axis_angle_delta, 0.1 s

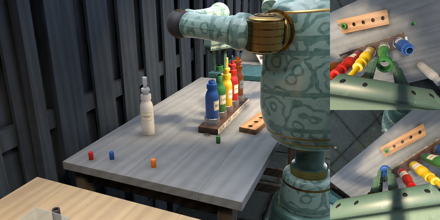R 350 -271 271, -1 0 -100, 5 100 0, 13. L 428 -21 250, -1 0 -100, 20 98 0, 41. Base. Camera -563 1154 593, 71 -62 -32, -67 -74 -5

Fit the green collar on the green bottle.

right position: 0.1 0.0 0.2; rotation: -0.20 -0.64 -0.74 0.6; gripper: 0.0
left position: -0.1 -0.6 -0.5; rotation: -0.71 -0.34 -0.62 0.9; gripper: 3.1
base: 0.0 0.0 0.0
